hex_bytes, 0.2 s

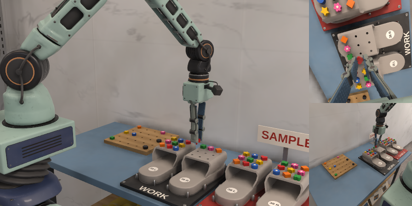R 138 395 1099, -1 100 0, -61 -1 -79, 18. Base. Camera 536, 0 25 97, 100 1 0

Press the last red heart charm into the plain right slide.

849821826800800800F07800800800
